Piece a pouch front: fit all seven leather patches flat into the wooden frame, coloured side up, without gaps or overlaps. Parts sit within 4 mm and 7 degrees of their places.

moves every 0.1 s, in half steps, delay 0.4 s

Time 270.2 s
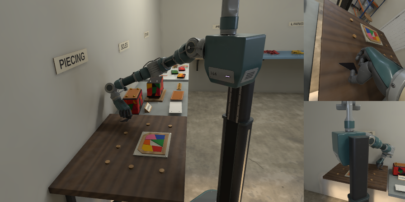C522 R451654564500600500572500430022t516521607i517573608m506544574r490540566l479539560e506575579

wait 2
R503508497
R503516497499500503500
R503522497
R504518499
R504512499
R504506499
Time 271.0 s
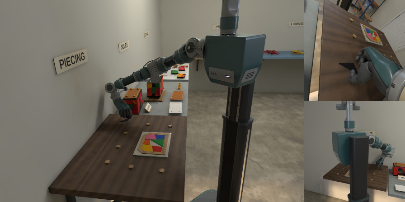C522 R451656564500600499572500430022t516521607i517573608m506544574r490540566l479539560e505576578

R504502499
hold
hold
Rt501505500i501495500
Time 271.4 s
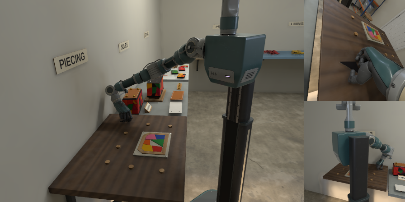C522 R451659564500600499572500430022t516521607i517573608m506544574r490540566l479539560e505578576

hold
R504500499
Rt500500499i499500500
Ri500498499m500500499r500500499l500500499
Rt500501499i500497499m500500497r500500497l501500497
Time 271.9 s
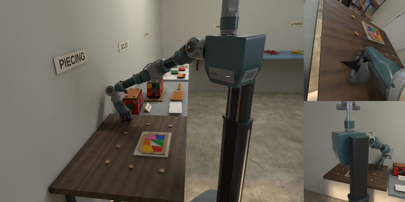C522 R451659564500600499572500430017t517524607i517569607m506544574r490540566l479539560e505578576

hold
Rt500503500m500500497r500500497
Rm500500497r500500497l500500498
Rm500500497
Rm500500497r500501498l500501498
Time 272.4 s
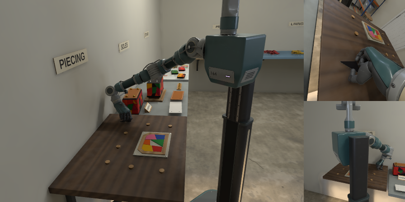C522 R451659564500600499572500430016t517524606i517568607m506544571r490540563l479539557e505578576

hold
hold
R504498499t500502499i501497499m500501499r499501498l500501499
R506494498500502500500
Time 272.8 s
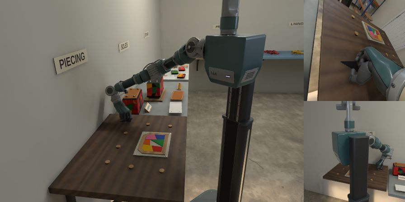C522 R451659564499600499572500430016t517525606i517568607m506544567r491541561l479540555e505578576

R509486490500506500500
R516478479500514500500t500501500
R530474458500526500500
R540476439501538502500t500501499e542460557
R550478421500550500500t500502499e540444560
R557482410500558500500t500503499i500496500
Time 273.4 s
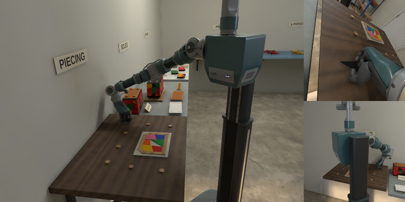C522 R452657563500600499570500428017t517525606i518568607m506545566r490541559l478541554e507577579

R562486399499562498500e546458545
R564486394498564501500i500496499e558488537
R559486398498564501500e551496529
R553490411499558503500e528484520
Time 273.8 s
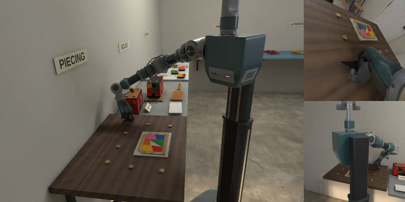C522 R460653550499600500547501412017t517525607i518568607m506545566r490541559l478541554e515566591

R544494421499550503500
R542496428500546500500
R540496433500542500500e477472495
R538496440497536499500e511520500
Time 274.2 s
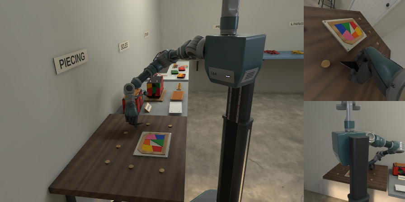C522 R472651529500600501505501400017t517525607i517568608m506545566r490541559l478541554e523561597

R535496443496534501500e558584503
R534498446498534501500e582614497
R536500440501538502500e586624480
R543504425500546500500e596644453
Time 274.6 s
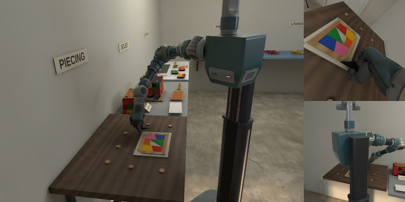C522 R480650514499600501472500404017t517525607i517568608m506545566r490541559l478541554e520558597

R547506411501552502500e606656422
R543506419501550502500
R533508437501538502500
R521514463500524500500
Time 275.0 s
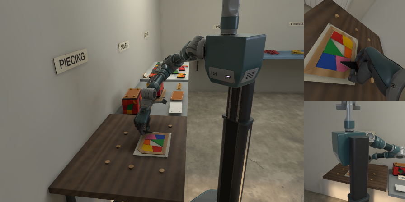C522 R488650501499600500447500415017t517525607i517568608m506545566r490541559l478541554e538584593

R510514481500512500500
R504512494
R501508497
hold
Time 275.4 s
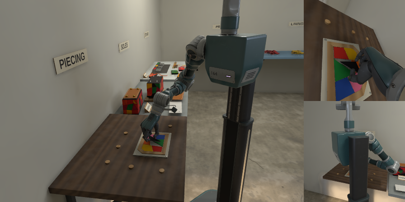C522 R495652489499600500427499432017t517525607i517568608m506545566r490541559l478541554e555605577

hold
R502500499
hold
hold
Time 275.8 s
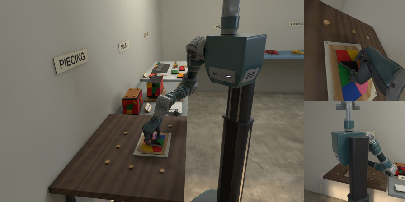C522 R495654487499600500425499434017t517525607i517568608m506545566r490541559l478541554e556606575

R500502500
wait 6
R502500499496498499500
R502500499492498496500
R502504499
R502506499497500499500
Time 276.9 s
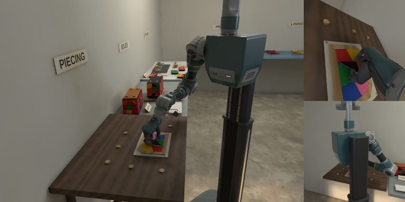C522 R495654488499600500425499434017t517525607i517568608m506545566r490541559l478541554e556606575

R502508499
R502508499
hold
hold
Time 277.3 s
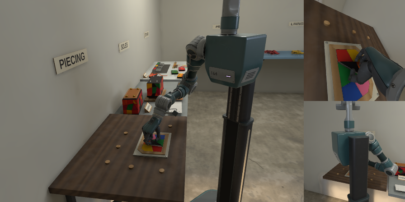C522 R495655488501600496425498433017t517525607i517568608m506545566r490541559l478541554e556605576

hold
Rt500501499i501498499
Rt501500500i500499500
Rt500499500i500501500
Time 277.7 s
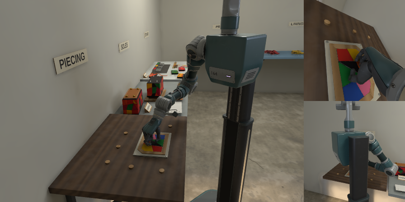C522 R495656488501600496425498433017t517525607i517568608m506545566r490541559l478541554e556605577

Rt500498500i500502500
Rt499497500i499503500
hold
hold
hold
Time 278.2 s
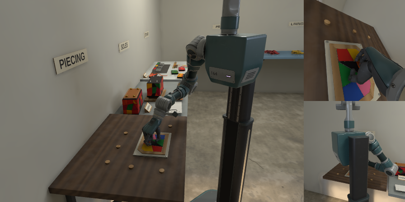C522 R495656488501600496425498433018t517524606i517569608m506545566r490541559l478541554e556605577

Ri500501500
hold
Rt500499501
R501500497
R501496497
R501492497
R502488499m500500501r500500501l500500501
R502484499t500501499m500499504r500500502l500499502
R502486499m500499505r500500504l501498503
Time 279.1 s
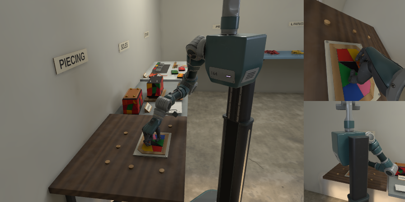C522 R495656487501600496425498433022t516521607i517571608m506545566r490541559l478541554e556605576

Rm500499505l501499504
Rm500500504r500500503
Rr500500502l500500502
Rr500500502l500500502
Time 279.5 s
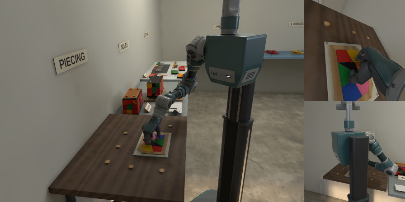C522 R495653488501600496425498433020t516522606i517571608m506544571r490541562l479539556e555605577

R494478506501498502500t499494501i499506500
R481442519506496506500t498489506i498511506r500499501
R458412544513490512500t498486513i498516515r500499501
R434396570519486519500t499486516i499513516
